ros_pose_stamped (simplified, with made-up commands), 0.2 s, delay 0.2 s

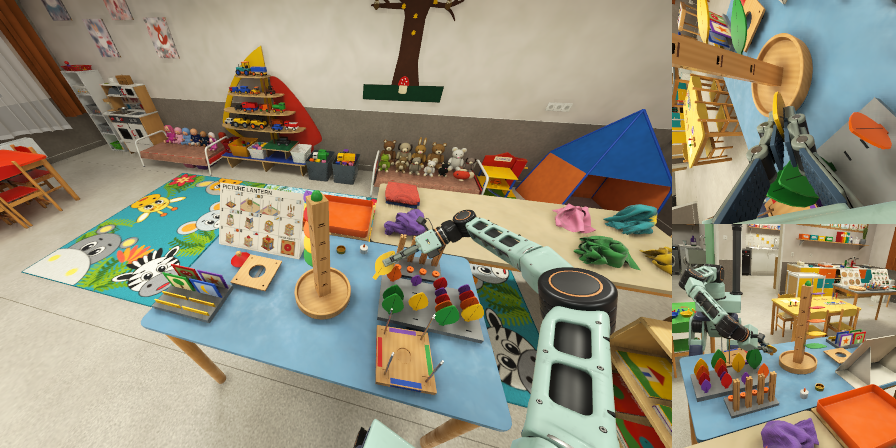R 543 295 172, -47 66 -59, 76 -4 -65, 3. Base. Camera -7 180 793, 65 40 -64, 52 -85 0
pose: {position: {x: 0.5430, y: 0.2954, z: 0.1723}, orientation: {x: -0.722, y: -0.522, z: -0.003, w: 0.453}}
gripper: {position: 0.0027}
base: {forward: 0.0000, left: 0.0000, turn_left: 0.000}

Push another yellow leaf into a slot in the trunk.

pose: {position: {x: 0.5351, y: 0.3404, z: 0.1886}, orientation: {x: -0.742, y: -0.402, z: 0.051, w: 0.534}}
gripper: {position: 0.0002}
